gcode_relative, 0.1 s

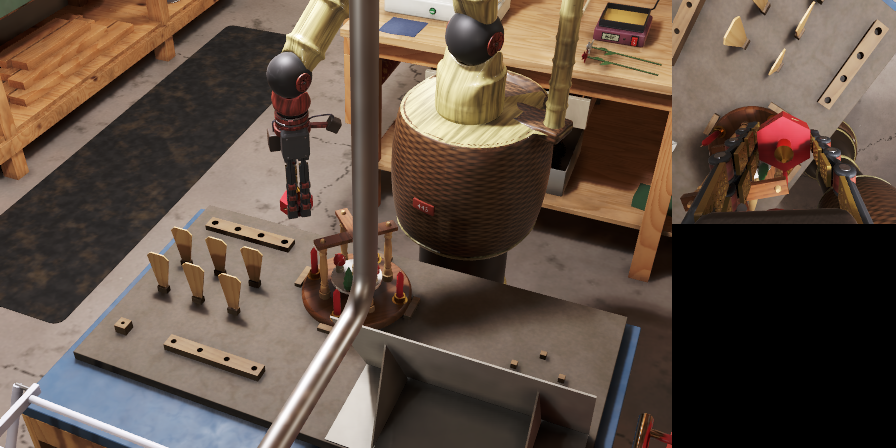R 561 -63 230, 1 -1 -100, -61 -79 0, 57. Base. Camera 1538 907 1245, -59 -52 -62, -65 76 -3

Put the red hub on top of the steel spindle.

G91 G1 X-4.6 Y20.8 Z9.9 A0.0 B0.0 C-2.8 S47.6
